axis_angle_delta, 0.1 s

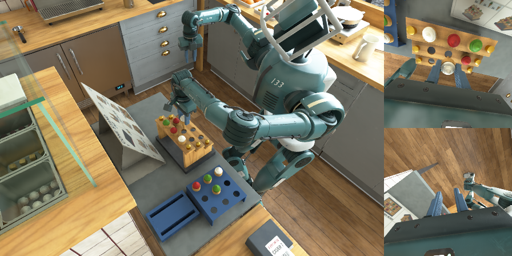R 332 -394 218, 1 0 -100, -100 -7 -1, 29. L 451 -22 197, 1 0 -100, 40 -92 0, 32. Base. Camera 574 653 966, -14 -62 -77, -97 24 -1

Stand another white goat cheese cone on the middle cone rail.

right position: 0.0 0.0 0.0
left position: 0.1 0.0 -0.7; rotation: -0.63 0.77 -0.05 0.3; gripper: 3.1
base: 0.0 0.0 0.0
